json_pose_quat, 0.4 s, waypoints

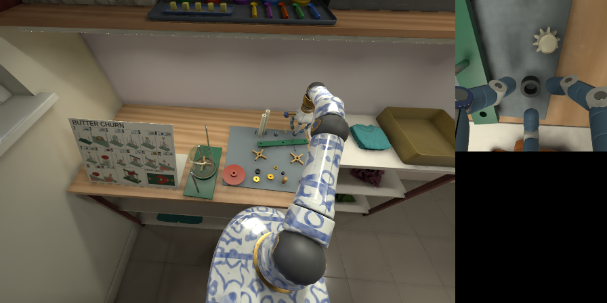R 678 -176 39, 0 0 -100, 90 -43 0, 37, tips 0 -27 147, 23 13 146, -23 14 147. Base. Camera 13 156 737, 58 4 -81, 7 -100 0
{"arm": {"position": [0.678, -0.176, 0.039], "rotation": [0.000, -0.847, -0.532, 0.000], "gripper": 0.037, "thumb": [0.000, -0.027, 0.147], "index": [0.023, 0.013, 0.146], "middle": [-0.023, 0.014, 0.147]}, "base": [0.000, 0.000, 0.000]}

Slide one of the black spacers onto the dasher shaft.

{"arm": {"position": [0.678, -0.176, 0.023], "rotation": [-0.002, -0.846, -0.534, 0.000], "thumb": [0.000, -0.027, 0.146]}}
